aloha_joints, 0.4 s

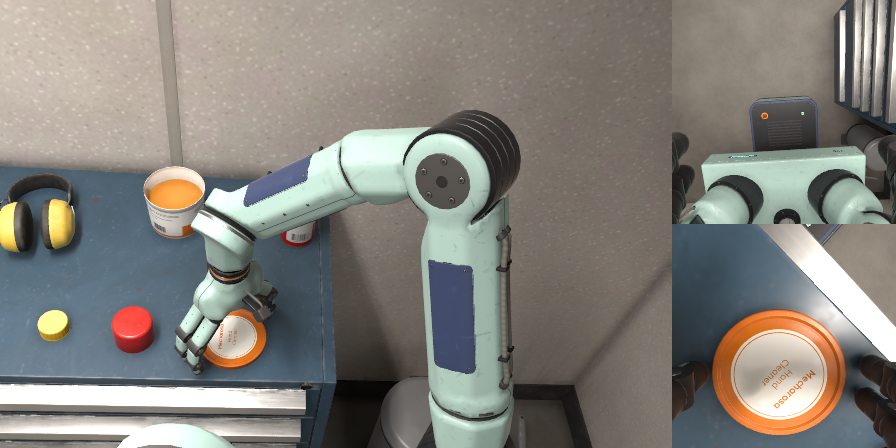R joints 32 5 -4 122 -36 50 -74, 369 -508 21, 0 1 -100, 76 65 1, 127, tips 0 -76 177, 15 74 178, -15 74 178. L joints -54 14 -3 87 -51 116 102, 368 -15 358, 0 0 -100, 0 -100 0, 152, tips 0 92 177, 15 -91 178, -15 -91 178. Torso joints 539. Camera 328 93 1000, -11 -65 -75, -99 4 12
[-0.939, 0.250, -0.058, 1.511, -0.884, 2.029, 1.785, 1.00, 0.000, 0.092, 0.177, 0.015, -0.091, 0.178, -0.015, -0.091, 0.178, 0.563, 0.096, -0.072, 2.125, -0.625, 0.875, -1.298, 0.83, 0.000, -0.076, 0.177, 0.015, 0.074, 0.178, -0.015, 0.074, 0.178, 0.539]

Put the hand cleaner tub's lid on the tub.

[-0.939, 0.253, -0.058, 1.508, -0.885, 2.031, 1.784, 1.00, 0.000, 0.092, 0.177, 0.015, -0.091, 0.178, -0.015, -0.091, 0.178, 0.566, 0.103, -0.074, 2.128, -0.621, 0.860, -1.295, 0.71, 0.000, -0.064, 0.176, 0.015, 0.063, 0.178, -0.015, 0.063, 0.178, 0.538]
